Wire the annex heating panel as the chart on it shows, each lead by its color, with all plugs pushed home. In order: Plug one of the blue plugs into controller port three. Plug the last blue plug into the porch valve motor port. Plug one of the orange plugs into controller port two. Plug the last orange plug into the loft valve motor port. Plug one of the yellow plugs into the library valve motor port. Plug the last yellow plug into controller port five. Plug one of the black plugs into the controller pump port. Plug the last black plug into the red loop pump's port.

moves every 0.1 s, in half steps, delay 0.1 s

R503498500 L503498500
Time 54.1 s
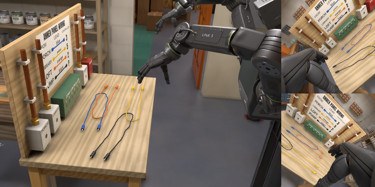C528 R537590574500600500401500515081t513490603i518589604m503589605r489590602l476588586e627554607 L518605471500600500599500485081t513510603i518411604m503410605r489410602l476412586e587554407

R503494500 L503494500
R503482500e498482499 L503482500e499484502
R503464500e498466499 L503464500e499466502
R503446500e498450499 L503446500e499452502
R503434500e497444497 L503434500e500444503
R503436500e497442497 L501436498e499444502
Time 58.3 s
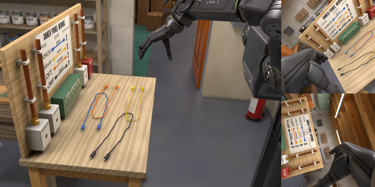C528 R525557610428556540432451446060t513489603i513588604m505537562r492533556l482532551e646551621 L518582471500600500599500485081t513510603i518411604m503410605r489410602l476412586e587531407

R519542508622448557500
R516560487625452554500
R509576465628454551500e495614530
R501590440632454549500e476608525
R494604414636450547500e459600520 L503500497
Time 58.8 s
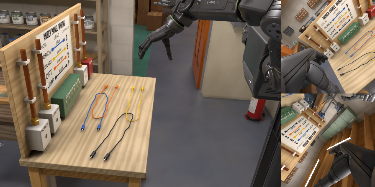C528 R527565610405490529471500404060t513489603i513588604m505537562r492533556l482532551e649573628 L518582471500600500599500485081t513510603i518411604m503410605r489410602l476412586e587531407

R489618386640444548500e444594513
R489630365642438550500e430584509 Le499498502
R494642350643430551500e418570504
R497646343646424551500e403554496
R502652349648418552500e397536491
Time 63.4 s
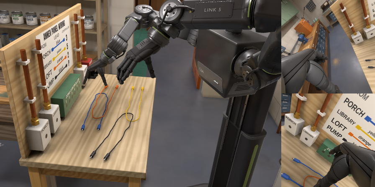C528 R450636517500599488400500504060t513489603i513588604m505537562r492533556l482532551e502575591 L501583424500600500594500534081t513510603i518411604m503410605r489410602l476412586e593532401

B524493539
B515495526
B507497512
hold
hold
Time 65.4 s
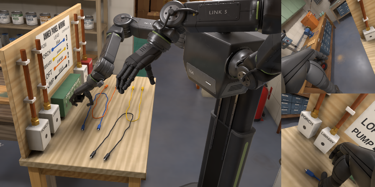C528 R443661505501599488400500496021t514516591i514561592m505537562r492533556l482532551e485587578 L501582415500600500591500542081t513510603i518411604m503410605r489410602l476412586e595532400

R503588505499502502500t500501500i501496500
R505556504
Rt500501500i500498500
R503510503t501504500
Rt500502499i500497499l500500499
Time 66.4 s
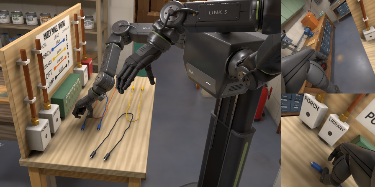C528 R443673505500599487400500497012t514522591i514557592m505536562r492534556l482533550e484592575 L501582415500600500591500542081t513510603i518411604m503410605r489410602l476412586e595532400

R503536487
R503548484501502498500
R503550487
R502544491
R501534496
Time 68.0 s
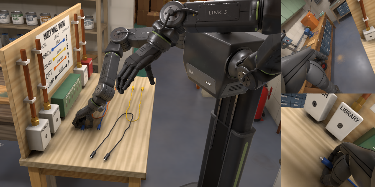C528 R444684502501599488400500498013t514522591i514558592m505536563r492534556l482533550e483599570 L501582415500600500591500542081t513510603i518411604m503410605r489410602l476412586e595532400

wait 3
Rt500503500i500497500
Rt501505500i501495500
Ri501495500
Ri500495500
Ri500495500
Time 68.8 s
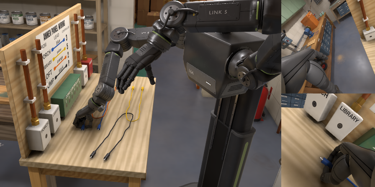C528 R444684502501599488400500498006t515526591i515552592m505536563r492534556l482533550e483599570 L501582415500600500591500542081t513510603i518411604m503410605r489410602l476412586e595532400

Rt500501500i501495500
Rt499498500i500499500
Rt500501498i500498498m500500499r500500499l500500499
Rt500503498i500497498m500500497r500500497l500500498
Rl501500498
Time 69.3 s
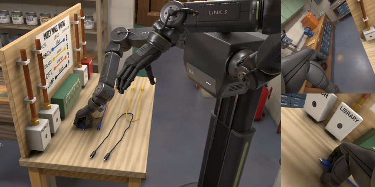C528 R444684502501599488400500498005t514526590i515549591m505536561r492534554l482533549e483599570 L501582415500600500591500542081t513510603i518411604m503410605r489410602l476412586e595532400

Rt501504499i501496499m500500497r500500498l501500498
Rm500500497r500500498l501500498
Rt501504499r500500498l500500498
Rt500505498i500496498m500500497r500500498l500500498
R503494500t501510496i501492496r500500498
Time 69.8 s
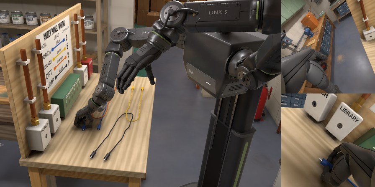C528 R444684502501599488400500498004t515527590i515549592m505537557r492534551l482533546e483599570 L501582415500600500591500542081t513510603i518411604m503410605r489410602l476412586e595532400

R503488500t502516492i503486491m500501498r500501498l500501499
R502476501500502500500t503519489i504482488l500501499
R502464504500508500500m500501498r500501498l500501499
R504454508498518499500t502519489l500501498
R505450512495528496500
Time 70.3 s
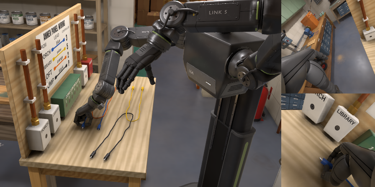C528 R444679503500599488400501502002t515528590i515548592m505538554r492535548l482534544e483596571 L501582415500600500591500542081t513510603i518411604m503410605r489410602l476412586e595532400

R506448518494536495500i504482487m500500499r499501499
R505448522494542495500
R505450522492546494500e499476504
R505450522492548494500e499478502
R506450521494548492500e499476502
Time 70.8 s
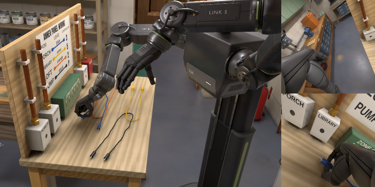C528 R444669506500598483405505529002t515528590i515548592m505538553r491536548l482534543e484592574 L501582415500600500591500542081t513510603i518411604m503410605r489410602l476412586e595532400

R507450522494548492500e497466497
R506452524494548492500e497460497
R506456526494548492500e498456496 Le496500502
R508466533494548492500e500458497
R509476539492548494500e502462501
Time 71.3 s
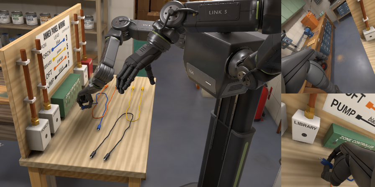C528 R445661511498597478420512558002t515529590i515548592m505538553r491536548l482534543e483585574 L501582415500600500591500542081t513510603i518411604m503410605r489410602l476412586e595531400

R510486547495548493500e503468505
R510492550495548493500e505470510
R510498553494548492500e507472514
R511498554492548494500e507474511
R511498554492548494500e508478515
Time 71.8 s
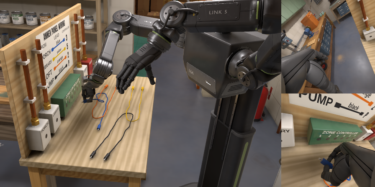C528 R447659521495596474444519581002t515529590i515548592m505538553r491536548l482534543e485579577 L501582415500600500591500542081t513510603i518411604m503410605r489410602l476412586e595531400

R511498554494548492500
R511500554494548492500
R510502553494548492500
R510506553495548493500
R511510552492546494500
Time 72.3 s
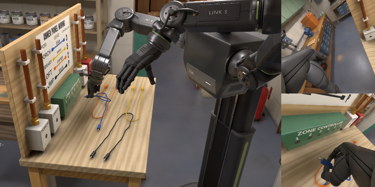C528 R448659531490595471474525593002t515529590i515548592m505538553r491536548l482534543e487578582 L501582415500600500591500542081t513510603i518411604m503410605r489410602l476412586e595532400

R513514550492546494500
R513516550492548494500
R511516546495544493500
R509516542495540493500
R507512529497530495500
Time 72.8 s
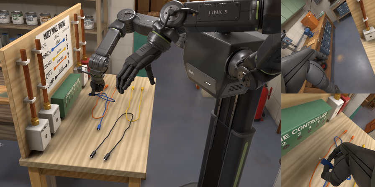C528 R450663541486595471505530595002t515529590i515548592m505538553r491536548l482534543e490581588 L501582415500600500591500542081t513510603i518411604m503410605r489410602l476412586e595532400

R506506518
R504502508
hold
hold
hold
R490502502500496503500
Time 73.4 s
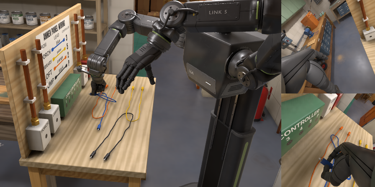C528 R450664543485595471513531594002t515529590i515548592m505538553r491536548l482534543e490581589 L501582415500600500591500542081t513510603i518411604m503410605r489410602l476412586e595532400

R475508502500492503500
R449516504502484504500
R428524507502478504500e480508465
R418526509502476504500e480508462
R418522509502478504500
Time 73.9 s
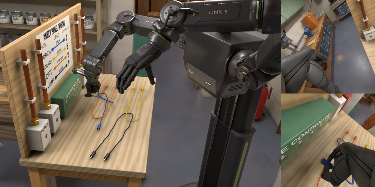C528 R440667544486594470503530595002t515529590i515548592m505538553r491536548l482534543e488583585 L501582415500600500591500542081t513510603i518411604m503410605r489410602l476412586e595531400

R435514508502486504500
R452506507502492504500
R473500504
hold
hold
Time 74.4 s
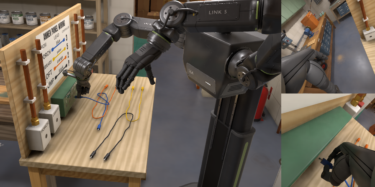C528 R431669545487595470496530595002t515529590i515548592m505538553r491536548l482534543e486584580 L501582415500600500591500542081t513510603i518411604m503410605r489410602l476412586e595531400

R500498500
R500498500499500502500t503518490i504481486l500501500
hold
hold
R500500500
R497500500
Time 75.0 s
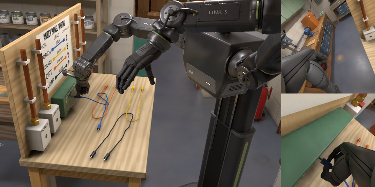C528 R430669545486594470496530595002t516528590i516548592m505538553r491536547l482535543e486584580 L501582415500600500591500542081t513510603i518411604m503410605r489410602l476412586e595532400

R494500500
R493498502
R492498501
R492498501500498500500
R493498499
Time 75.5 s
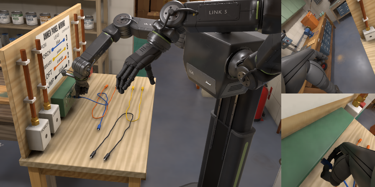C528 R429670546486594470496530595002t516528590i516548592m505538553r491536547l482535543e485585580 L502582415500600500591500542081t513510603i518411604m503410605r489410602l476412586e595532400

hold
hold
L500500500
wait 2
R493498499
R490498499
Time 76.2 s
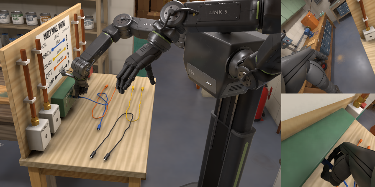C528 R428670546487594470495530595002t516528590i515548592m505538553r491536547l482535543e485585579 L502582415500600500591500542081t513510603i518411604m503410605r489410602l476412586e595532400

R487498500
R486498498
R483498499
R484498497
hold
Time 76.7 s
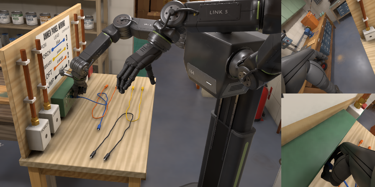C528 R427670545487594470496530595002t515528590i515548592m505538553r491536547l482535543e485585578 L502582415500600500591500542081t513510603i518411604m503410605r489410602l476412586e594532400

hold
hold
hold
R497498500t501510496i502489494
R503498500t501500500i500499500
R506492502t500499500i500501500
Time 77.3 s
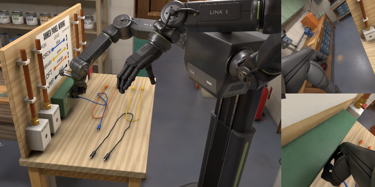C528 R427670545486594470496530595003t515528590i516549592m505538553r491536547l482535543e485585578 L502582415500600500591500542081t513510603i518411604m503410605r489410602l476412586e594532400

R510486503t500498500i499501500
R523468507t500498499i500501499
R537450505t500497500i500502499
R549438497502492501500t499494501i499507499m500499504r500500501l500498502
R555436484503484503500t500496501m500500505r501497503l500499503
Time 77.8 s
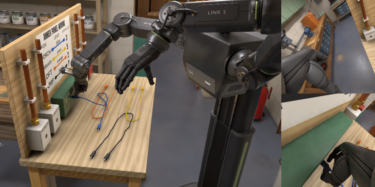C528 R430665546486594470495530595008t515524590i515552592m505538553r491536548l482535543e487582584 L501582415500600500591500542081t513510603i518411604m503410605r489410602l476412586e595531400

R553450469506472502500t500498500m500500505r500498505l501499504
R546466455507462504500m500500505r500499503
R543482447509454505500m500499504r500500502l500500501
R541492443509450508500m500499503r500500502l500500501e493484484
R542496441509450508500m500500502l500500501e493484484
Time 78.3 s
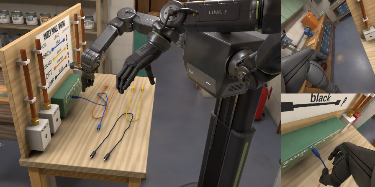C528 R439657539490595471473525593013t514521591i514557591m505537561r492534552l482534547e489578586 L501582415500600500591500542081t513510603i518411604m503410605r489410602l476412586e595531400

R542496441509450508500r500500502
R543498440508450506500r500500502l500500501
R541498440508450506500
R541498440508450506500
R541498440509450508500
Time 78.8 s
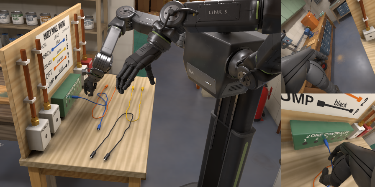C528 R447657527495597475442518579013t514521591i514558591m505537562r492534555l482534549e487576582 L501582415500600500591500542081t513510603i518411604m503410605r489410602l476412586e595531400

R542500441509450508500
R539506444509450508500
R536516449510450506500
R532528453509450505500
R529542459508450506500e486510464
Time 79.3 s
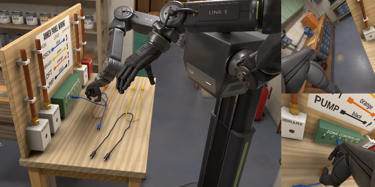C528 R455658516498598480417509555013t514521591i514558591m505537562r492534555l482534549e485576576 L501582415500600500591500542081t513510603i518411604m503410605r489410602l476412586e595531400

R527550462508450506500e486514464
R527554465508450506500e488526471
R526554467509450508500e491544482
R523550470508454506500e493546486
R519542474506462505500e495542493
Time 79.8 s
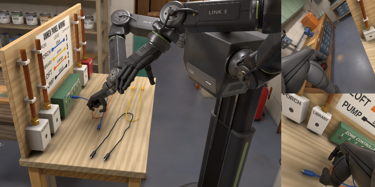C528 R460668508499599486403503524013t514521591i514558591m505537562r492534555l482534549e482582570 L501583415500600500591500542081t513510603i518411604m503410605r489410602l476412586e595532400

R513528485503474505500e497532497
hold
hold
R503500500
hold
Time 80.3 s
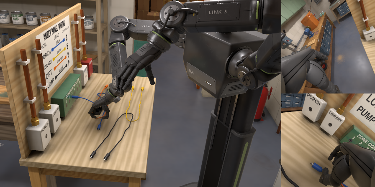C528 R461673506499599488400500510013t514521591i514558591m505537562r492534555l482534549e482586570 L501582415500600500591500542081t513510603i518411604m503410605r489410602l476412586e595531400

hold
R503498500501506498500
R503496500505512497500
R504494498511522493500
R507492498516530493500
R510490495519538493500e488488440
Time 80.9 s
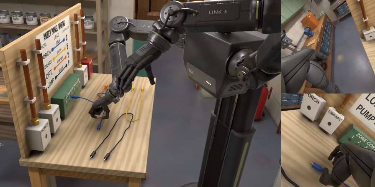C528 R462673506500600491402502517013t514521591i514558591m505537562r492534555l482534549e481585567 L501582415500600500591500542081t513510603i518411604m503410605r489410602l476412586e595531400

R511490496521540491500e489478420
R510488495522542490500e491464408
R511488496525544489500e495458407
R508486496525544489500e501458403
R508488496523544491500e504468412
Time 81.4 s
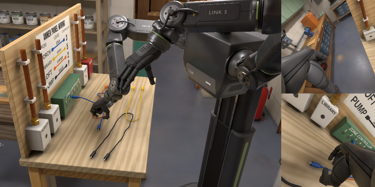C528 R464671505506600505410503544013t514521591i514558591m505537562r492534555l482534549e480579550 L501582415500600500591500542081t513510603i518411604m503410605r489410602l476412586e595531400

R507488498521540491500e508472420
R507490498516534493500e509480431
R504494498512522495500
R503496500507512498500
hold
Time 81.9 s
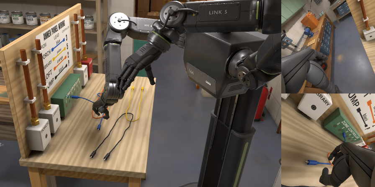C528 R465669505514598515423501564013t514521591i514558591m505537562r492534555l482534549e481575539 L501582415500600500591500542081t513510603i518411604m503410605r489410602l476412586e595531400

hold
R502498501
hold
hold
R502500501497496500500e501494498
R500502503496490502500e503488497
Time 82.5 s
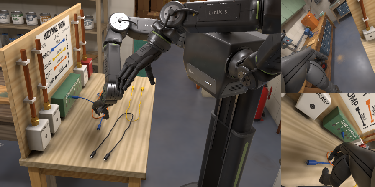C528 R465669505514598515424501565013t514521591i514558591m505537562r492534555l482534549e481575538 L501582415500600500591500542081t513510603i518411604m503410605r489410602l476412586e595531400

R499502504492482504500
R496504505488474505500
R496504505484468507500
R495506506482464509500
R495506506481462507500
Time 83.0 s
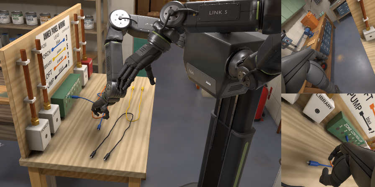C528 R464670505508599509414502551013t514521591i514558591m505537562r492534555l482534549e481572542 L501582415500600500591500542081t513510603i518411604m503410605r489410602l476412586e595531400

R496506505481460507500e496502554
R498508506481460507500e495516564
R496508505479460509500e496526576
R496508505479460509500e498534585
R495506506479460509500e503538586
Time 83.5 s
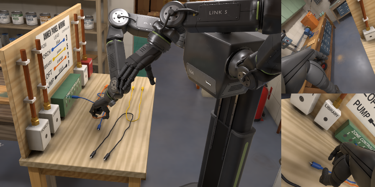C528 R462672505502600497403503525013t514521591i514558591m505537562r492534555l482534549e480575555 L501582415500600500591500542081t513510603i518411604m503410605r489410602l476412586e595531400

R498506506482464509500e507542582
R496504505485470505500e509536570
R497502503490480505500
hold
R502500501
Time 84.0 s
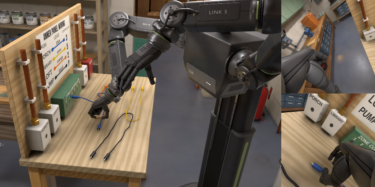C528 R461673506499599489400500506013t514521591i514558591m505537562r492534555l482534549e482580567 L501582415500600500591500542081t513510603i518411604m503410605r489410602l476412586e595531400

hold
hold
hold
R502498501501506498500e500510500
R504496501505512497500e498510493
R506494500511522496500
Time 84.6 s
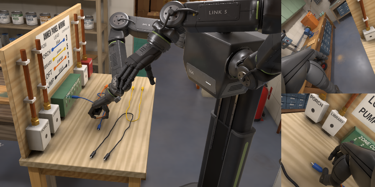C528 R461673506499599489400500507013t514521591i514558591m505537562r492534555l482534549e482581567 L501582415500600500591500542081t513510603i518411604m503410605r489410602l476412586e595532400

R507492498515532495500
R508492496519538493500
R511490496521542491500
R511490496523544491500e493484428
R511490496523544491500e497472408
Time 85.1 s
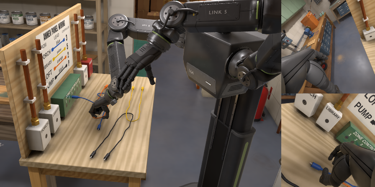C528 R462672506503600499404503530013t514521591i514558591m505537562r492534555l482534549e480581558 L501582415500600500591500542081t513510603i518411604m503410605r489410602l476412586e595531400

R510488498523544491500e502462399
R510488498523544491500e506460403
R508488496522540493500e510468411
R507490498518534494500e511476425
R504494498511522496500e509486450
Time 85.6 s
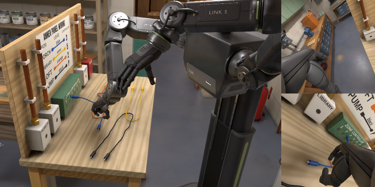C528 R464670505511599513417502556013t514521591i514558591m505537562r492534555l482534549e481574540 L501582415500600500591500542081t513510603i518411604m503410605r489410602l476412586e595531400

R503496500507512498500
hold
hold
hold
hold
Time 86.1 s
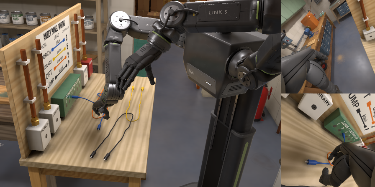C528 R465670505513598516422500562013t514521591i514558591m505537562r492534555l482534549e482573537 L501582415500600500591500542081t513510603i518411604m503410605r489410602l476412586e595531400

hold
hold
R499498504
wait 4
R502500501497496500500
R500502503493490502500
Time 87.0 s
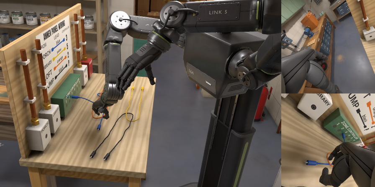C528 R464669505513598516422500562013t514521591i514558591m505537562r492534555l482534549e482573537 L501582415500600500591500542081t513510603i518411604m503410605r489410602l476412586e595531400

R499504504488478505500
R496506505484470507500
R496506505481462507500
R496506505478458507500e496502551
R496508505477456509500e493518573
